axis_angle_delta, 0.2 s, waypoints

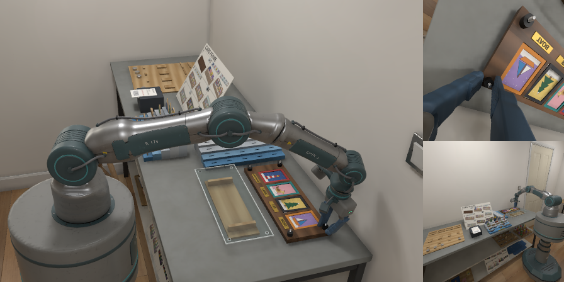R 755 -19 31, -8 18 -98, -37 91 20, 21. Base. Camera 228 -1022 974, 14 84 -52, 99 -14 3

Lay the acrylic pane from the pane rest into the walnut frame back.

position: 0.0 0.0 0.4; rotation: -0.55 0.29 0.78 0.7
base: 0.0 0.0 0.0
